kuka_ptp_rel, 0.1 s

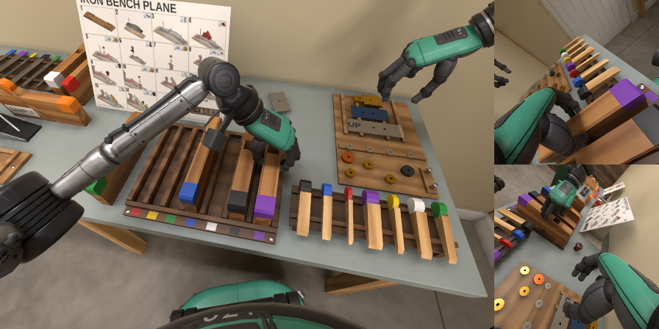R joints 70 81 -57 88 119 -80 -66, 469 -400 972, 0 0 -100, 34 94 0, 47, tips 15 16 124, 24 77 125, 6 77 125, -10 40 66, -21 39 59. L joints 58 14 -60 96 75 -80 -43, 396 -109 876, 5 -2 -100, 33 95 0, 32, tips 16 -24 124, 23 -72 125, 6 -72 126, -10 -43 56, -22 -42 51. Torso joints 237. Base. Camera 133 -11 1276, 55 -9 -83, -14 -99 2

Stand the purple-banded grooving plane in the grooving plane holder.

R: PTP_REL {A1 0.06, A2 -0.34, A3 0.00, A4 0.61, A5 -0.46, A6 0.65, A7 1.24}
R: GRIP(46.7)
L: PTP_REL {A1 -0.09, A2 0.01, A3 -0.05, A4 -0.04, A5 -0.06, A6 0.09, A7 -0.08}
L: GRIP(17.5)
L: SET_thumb({thumb_x -0.5, thumb_y 3.0, thumb_z 1.0})
L: SET_index({index_x -0.2, index_y -2.0, index_z 0.5})
L: SET_middle({middle_x 0.2, middle_y -1.6, middle_z 0.1})
